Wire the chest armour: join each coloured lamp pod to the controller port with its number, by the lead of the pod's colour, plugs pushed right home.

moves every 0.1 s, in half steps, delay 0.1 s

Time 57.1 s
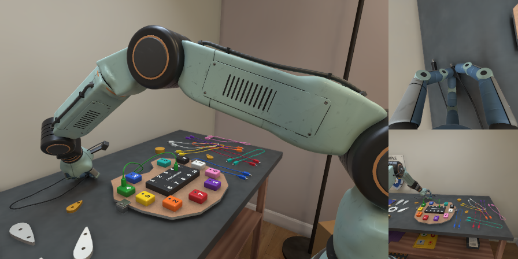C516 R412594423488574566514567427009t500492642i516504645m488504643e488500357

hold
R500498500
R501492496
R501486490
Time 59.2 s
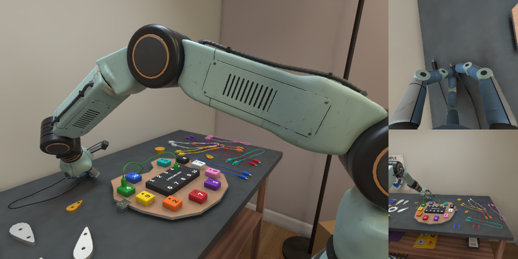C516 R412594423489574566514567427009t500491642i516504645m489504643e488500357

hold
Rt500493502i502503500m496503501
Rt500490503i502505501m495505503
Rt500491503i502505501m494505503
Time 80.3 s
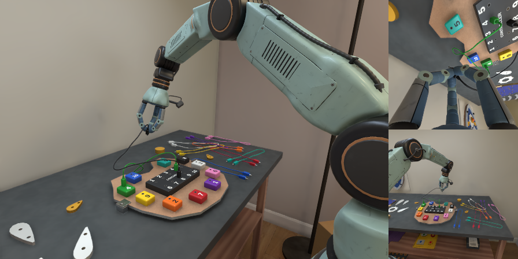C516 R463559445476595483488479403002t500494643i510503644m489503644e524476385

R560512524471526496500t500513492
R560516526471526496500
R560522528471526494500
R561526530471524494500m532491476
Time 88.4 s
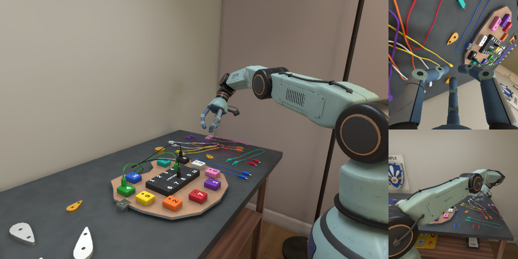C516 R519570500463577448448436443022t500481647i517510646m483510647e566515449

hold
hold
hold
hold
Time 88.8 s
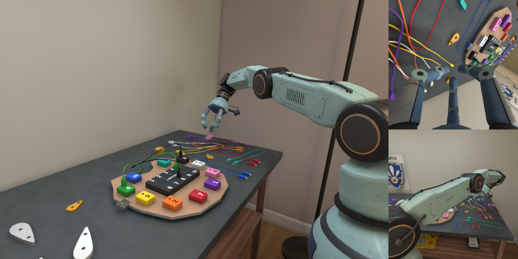C516 R519570500463577448448437443022t500481647i517510646m483510647e566515449

hold
R503496490495504495500
R507494477490510487500
R510490466487514480500
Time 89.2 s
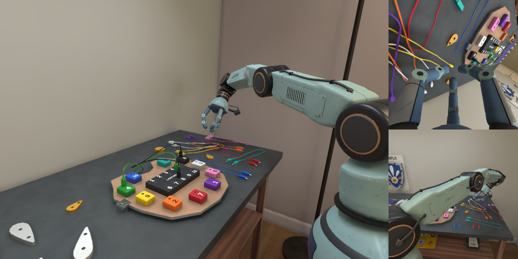C516 R520570498464577447445437446022t500481647i517510646m483510647e566513449

R511488460484516474500
R512488456486518470500
R512488456488518469500
R512486458492518469500
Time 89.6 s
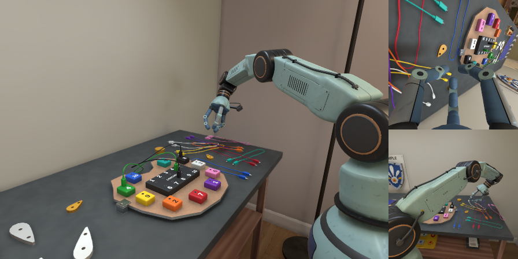C516 R523567488473578443425446462022t500481647i517510646m483510647e564497443

R513486460494516469500
R511486460496516468500
R510486458496518468500
R510486458498518468500
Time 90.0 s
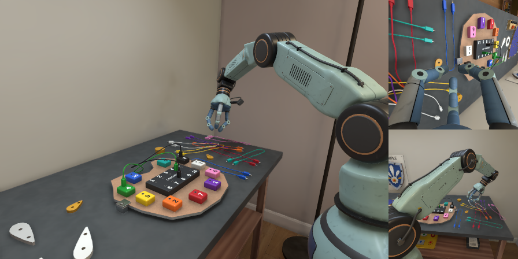C516 R526564479484580443410464475022t500481647i517510646m483510647e561486437

R511484460502518467500
R509484460504516467500
R511486460504516467500
R511488460506516467500
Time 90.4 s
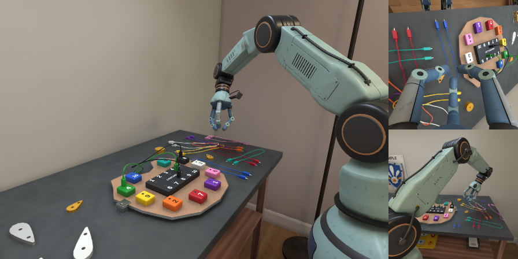C516 R528561472495584445402484485022t500481647i517510646m483510647e560478431

R510488458508516469500
R510490456508516469500
R510494456510516468500
R512500456510516468500
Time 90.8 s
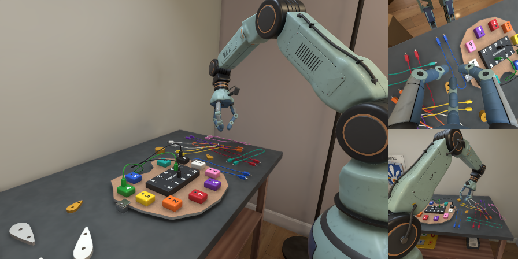C516 R531559461511587451401512499022t500481647i517510646m483510647e558468421

R512508454512514468500
R510516456512512468500
R508524458512512468500
R509532460514512468500
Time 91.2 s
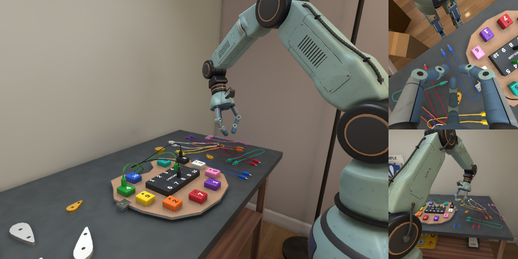C516 R534561453525587456406532510022t500481647i517510646m483510647e556464415

R509540462514510468500
R507548465516510468500
R508554467518508469500
R510560466518506469500
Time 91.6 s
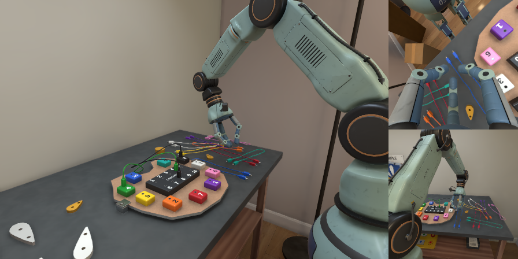C516 R536571445542583464417551521022t500481647i517510646m483510647e551465412

R512564466518506469500
R512560470515504474500
R513554478511504480500
R513538488505502489500
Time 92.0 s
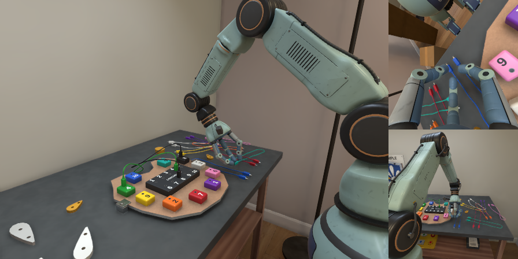C516 R539584439558577472430564531022t500481647i517510646m483510647e543471412

R511524492499502494500
R508512497
R502504500
hold
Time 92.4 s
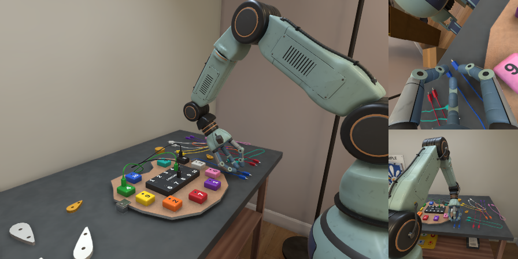C516 R541588437560574471433567532022t500481647i517510646m483510647e540475413

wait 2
R513510492498498500500
R526522486
R523526489
R511524494
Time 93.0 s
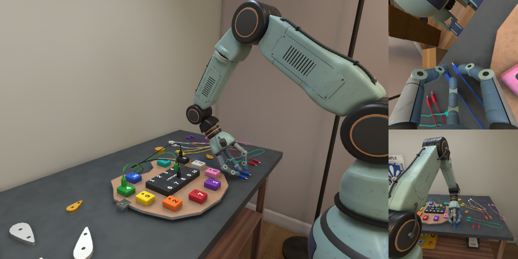C516 R545592435561574471433567531022t500481647i517510646m483510647e541475414

R504518497
R502510500
hold
hold
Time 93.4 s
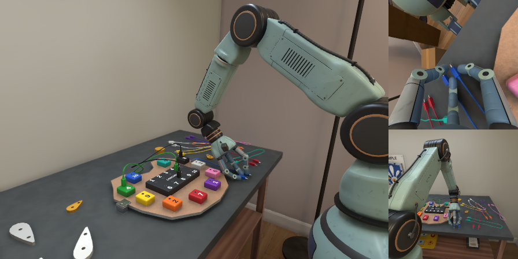C516 R546594435561574471433567531021t500481647i517509646m484509646e540477415

hold
R500504500t500506500i496499501m503498501
R500506500
R500506500t500506500i496499501m504499501
R500508498t500504499i495499500m505499500
R502508498t500501499i498501499m502501499
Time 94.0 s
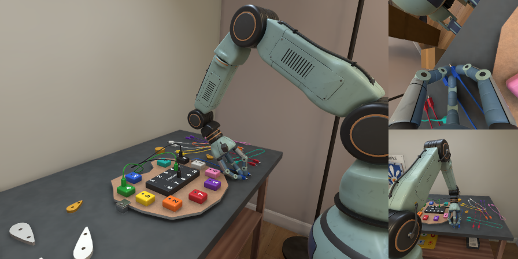C516 R546595435561574471433567531011t500487647i513506646m487505647e540477415

R502508500t500506497i492498496m508499496
R502508500t500512493i485495491m516495491
R500504500t500518489i477490485m523490485
R500494500t500523485i471487478m529487478
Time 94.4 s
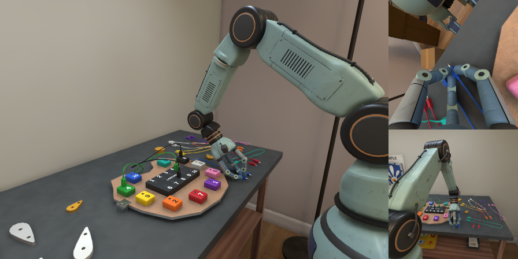C516 R546595435561574471433567531006t500490646i511503645m489503645e539477415

R500480500t500523485i470486477m529487477
R500460500t500520486i470487476m529487477
R500446500t500518488i470487477m529488478
R500452500t500517489i471488478m528488479
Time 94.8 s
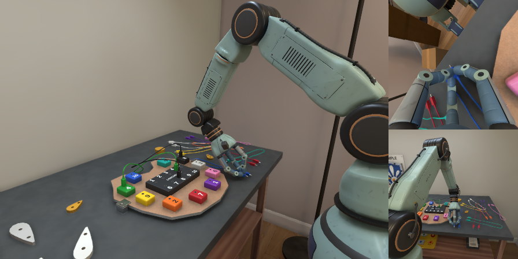C516 R546591435561574471433567531002t500494644i511503644m490502644e541474414

R500464500m528489480
R500482500500500500500t500516489i472488479m527489480
R500494500i472489479
Rt500516490i472489480m527490481
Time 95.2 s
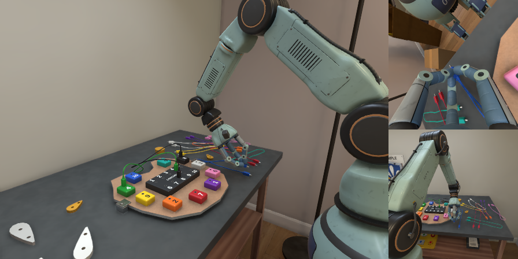C516 R546583435560574471433567531002t500494644i511503644m490502644e544469411

hold
R500498500500500502500
R494490499505498507500t500515490
R485480496510498515500i472490480
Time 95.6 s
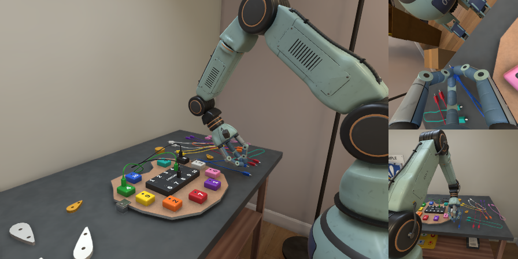C516 R545583435559575472432566532002t500494644i511503645m490502644e544469411

R479470493515498522500m526491481
R477464491520498528500m526491482
R477462493520498530500t500515491
R479464493520498532500
